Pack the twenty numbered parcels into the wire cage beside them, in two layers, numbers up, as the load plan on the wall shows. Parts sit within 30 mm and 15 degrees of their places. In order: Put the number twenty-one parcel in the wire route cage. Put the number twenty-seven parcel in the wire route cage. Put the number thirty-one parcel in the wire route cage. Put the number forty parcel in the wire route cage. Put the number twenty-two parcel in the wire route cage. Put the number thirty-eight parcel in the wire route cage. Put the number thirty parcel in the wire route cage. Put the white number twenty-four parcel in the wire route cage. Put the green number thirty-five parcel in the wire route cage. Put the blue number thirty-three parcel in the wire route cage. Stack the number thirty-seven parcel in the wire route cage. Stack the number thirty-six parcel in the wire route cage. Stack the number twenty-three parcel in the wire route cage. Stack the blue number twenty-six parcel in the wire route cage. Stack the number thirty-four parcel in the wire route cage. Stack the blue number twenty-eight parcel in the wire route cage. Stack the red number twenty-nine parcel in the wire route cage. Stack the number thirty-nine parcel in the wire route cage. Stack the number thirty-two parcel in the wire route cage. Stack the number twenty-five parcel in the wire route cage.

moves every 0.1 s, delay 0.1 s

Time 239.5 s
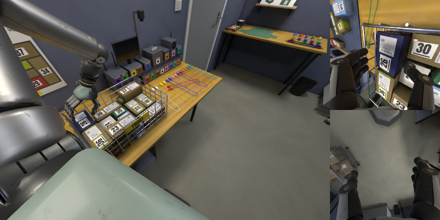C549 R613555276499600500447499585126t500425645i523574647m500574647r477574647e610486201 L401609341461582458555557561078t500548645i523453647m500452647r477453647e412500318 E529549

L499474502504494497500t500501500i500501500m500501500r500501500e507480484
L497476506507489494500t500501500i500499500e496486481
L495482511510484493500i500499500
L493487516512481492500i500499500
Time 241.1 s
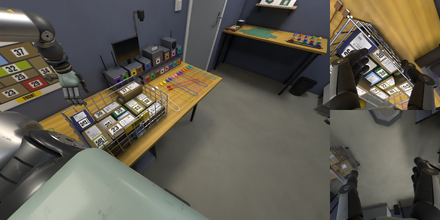C549 R614555276499600500447499585126t500425645i523574647m500574647r477574647e610486201 L396603361500600500495500600076t500548645i523454647m500454647r477454647e384506291 E529549

B487502517
B477503529
B469504540
B461505550
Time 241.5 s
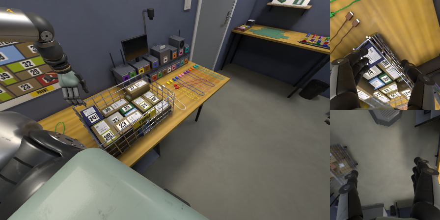C549 R613555275499600500447499584126t500425645i523574647m500574647r477574647e609486199 L395603361500600499495501600076t500548645i523454647m500454647r477454647e383506290 E529549

B454505559
B448506566
B445506570
B441506575
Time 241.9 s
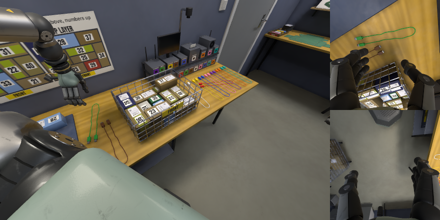C549 R613555276499600500447499584126t500425645i523574647m500574647r477574647e610486200 L396603361500600499495501600076t500548645i523454647m500454647r477454647e384506290 E529549

B441505576
B441505575
B444505573
B448505567
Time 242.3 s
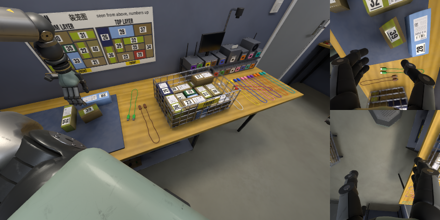C549 R614555276500600500447499585126t500425645i523574647m500574647r477574647e611486201 L397603361500600500495500600076t500548645i523454647m500454647r477454647e385506291 E529549

B451505563
B458505554
B465505546
B474504534
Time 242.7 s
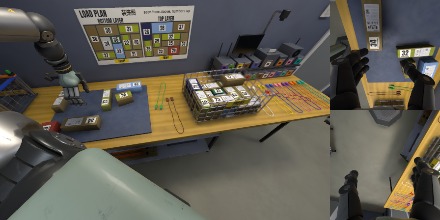C549 R614555276500600500447499585126t500425645i523574647m500574647r477574647e611486202 L397603362500600500495500600076t500548645i523454647m500454647r477454647e385506292 E529549

B483502523
B492501511
hold
hold
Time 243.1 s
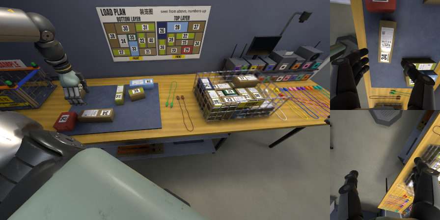C549 R614555276499600501447499585126t500425645i523574647m500574647r477574647e610486202 L396603362500600500495500600076t500548645i523454647m500454647r477454647e384506292 E529549

hold
hold
hold
hold
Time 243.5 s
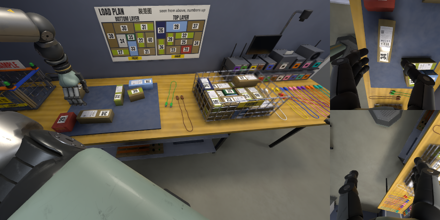C549 R613555276499600500447499584126t500425645i523574647m500574647r477574647e610486201 L396603361500600500495500600076t500548645i523454647m500454647r477454647e384506291 E529549

hold
hold
L500511499
L498524499500501500500
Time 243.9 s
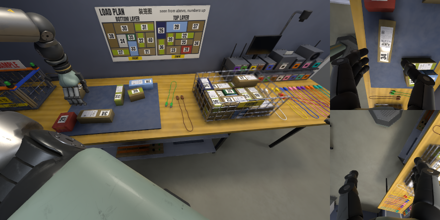C549 R614555276499600500447499584126t500425645i523574647m500574647r477574647e610486201 L396605361500600500495500600076t500548645i523454647m500454647r477454647e383507292 E529549

R499499498 L498536499
L499544499501501500500
L500546498
L500543498
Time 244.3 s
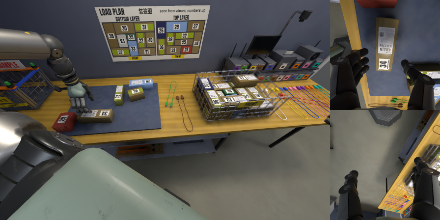C549 R613555276499600500447499584126t500425645i523574647m500574647r477574647e610486201 L396624361500600500497500600076t500548645i523454647m500454647r477454647e380516296 E529549

L500537499
L500531499
L500522499
L500515498
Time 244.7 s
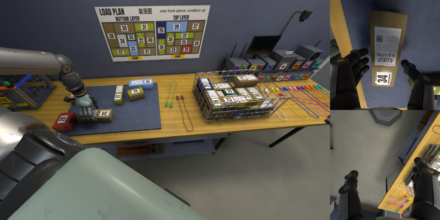C549 R613555276499600500447499585126t500425645i523574647m500574647r477574647e610486201 L395638361500600500497500600076t500548645i523454647m500454647r477454647e379524300 E529549

L500508498
hold
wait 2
Lt500497500i500504500m500503500r500503500
Lt500493500i500507500m500507500r500507500
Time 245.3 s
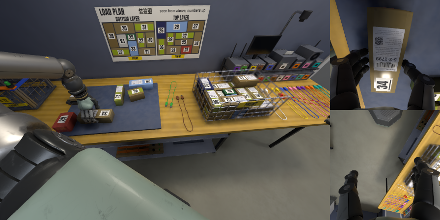C549 R613555276499600500447499585126t500425645i523574647m500574647r477574647e610486201 L395640361500600500497500600076t500548645i523454647m500454647r477454647e379526301 E529549

Lt500490500i500510500m500510500r500510500
Lt500497500i500501500m500501500r500501500
Lt500493500i500503500m500502500r500502500
Lt500488499i500505500m500504500r500504500
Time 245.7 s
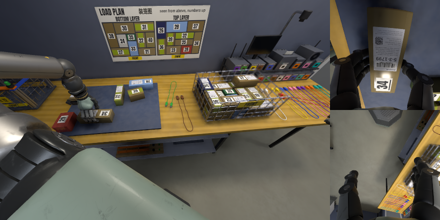C549 R613555276499600500447499584126t500425645i523574647m500574647r477574647e610486201 L395640361500600500497500600066t500543645i523459647m500459647r477459647e379526301 E529549

Lt500486498i500507499m500507499r500507499
Lt500485498i500509499m500509499r500509499
L501492499t500485498i500510499m500509499r500509499
L501479499500501500500m500509499r500509499
L503466501500503500500
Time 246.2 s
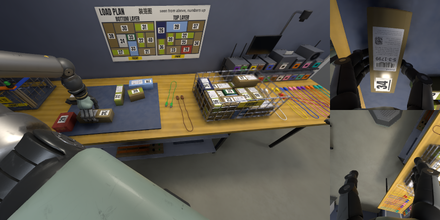C549 R613555276499600500447499584126t500425645i523574647m500574647r477574647e610486201 L396637361500600500497500600063t500541645i523460647m500460647r477460647e379523300 E529549

L506457503500505500500
L512453507500507500500
L517454511500509500500
L521458515500509500500
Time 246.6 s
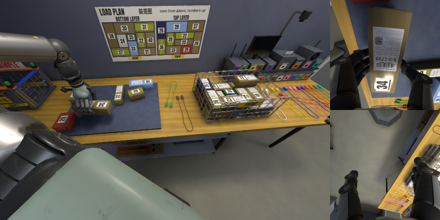C549 R614555276499600500447499585126t500425645i523574647m500574647r477574647e610486201 L400618365500600500508500600063t500541645i523461647m500461646r477461646e382515299 E529549

L525460518500509500500
L528464521500509500500
L531469523500508500500
L534474525500508500500
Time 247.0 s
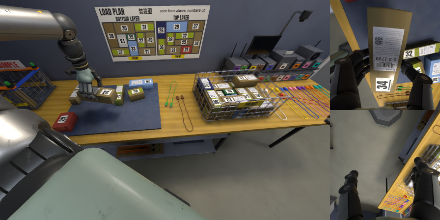C549 R613555276499600500447499584126t500425645i523574647m500574647r477574647e610486201 L412602375499600500521500598063t500541645i523461647m500461646r477461646e391508306 E529549

L536478526500509500500
L536483526500509499500
L534488525501508499500
L530492522501507500500
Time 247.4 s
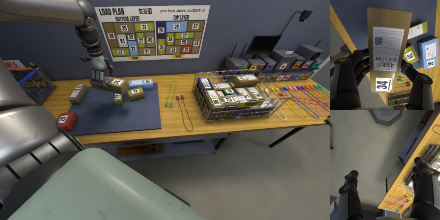C549 R613555276499600500447499585126t500425645i523574647m500574647r477574647e610486201 L427595386500600500533501594063t500541645i523461647m500461646r477461646e406502316 E529549

L525495518501506500500
L516497510500504499500
L506498503
L500498499501500500500
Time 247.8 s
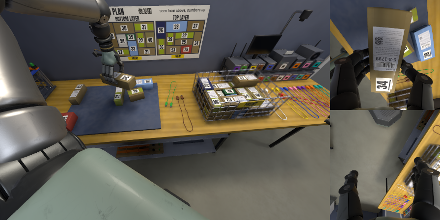C549 R613555276499600500447499585126t500425645i523574647m500574647r477574647e609486200 L435595392500600499539501592063t500541645i523461647m500461646r477461646e413502320 E529549

hold
hold
B501500498
B503501492
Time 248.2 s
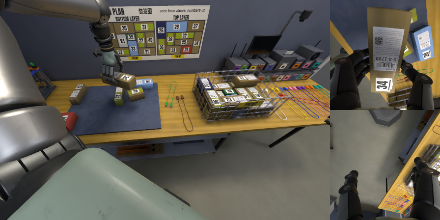C549 R613555276499600500447499584126t500425645i523574647m500574647r477574647e610486201 L435595392500600500539500592063t500541645i523461647m500461646r477461646e413502320 E529549

B505502483
B508503473
B512504464
B514505456
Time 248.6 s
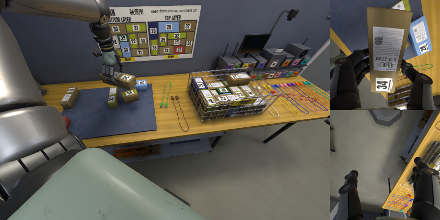C549 R613555276499600500447499585126t500425645i523574647m500574647r477574647e610486201 L435595392500600500539500592063t500541645i523461647m500461646r477461646e414502321 E529549

B516505449
B519505441
B521506435
B522507431
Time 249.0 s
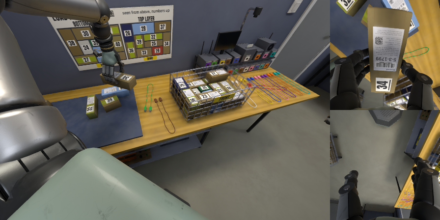C549 R613555276499600500447499585126t500425645i523574647m500574647r477574647e610486201 L435595392500600500539500592063t500541645i523461647m500461646r477461646e413502320 E529549

B523507425
B525507422
B525507422
B525507421
